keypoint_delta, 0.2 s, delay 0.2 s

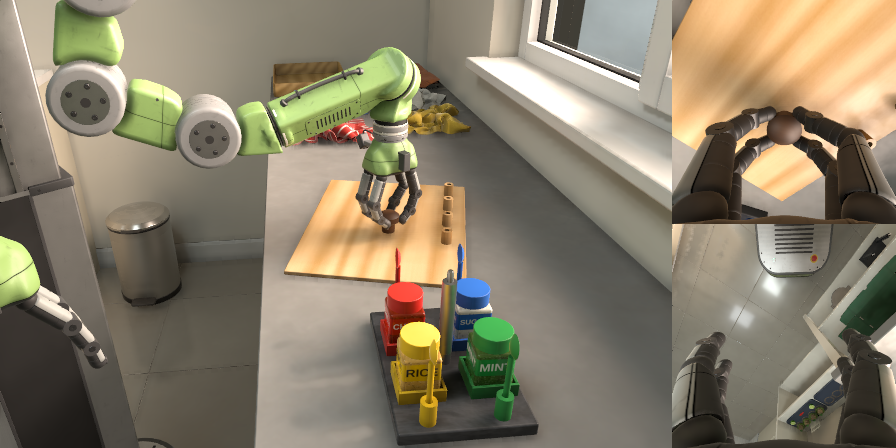R -317 371 411, 0 100 0, 76 0 65, 126, tips 18 -74 147, 18 74 147, -18 74 147, -18 -74 147. L 85 460 927, 0 100 0, 85 0 53, 17, tips 19 17 145, 18 -17 146, -18 -17 146, -18 18 146. Base. Camera 508, -1 46 89, 100 2 0

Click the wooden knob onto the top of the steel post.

R500500500500500500500499500 L511453407487500493512500508t500491496i500515494m500515494r500485494 B500500500
